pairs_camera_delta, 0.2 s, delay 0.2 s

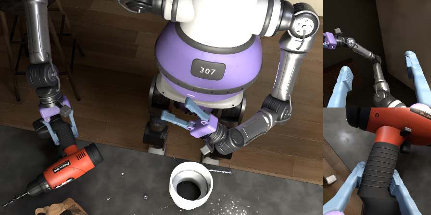R -300 89 1123, 20 87 45, -88 36 -30, 42. L 42 7 1024, -79 -47 -39, 57 -31 -76, 100. Camera 1104, 6 -55 -83

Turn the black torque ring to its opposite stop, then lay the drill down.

R: position x=-6 y=+35 z=+47 rotation rx=-1.8 ry=+0.8 rz=+0.8 grip=-41 | L: position x=+1 y=-1 z=+0 rotation rx=-0.1 ry=+0.0 rz=+0.1
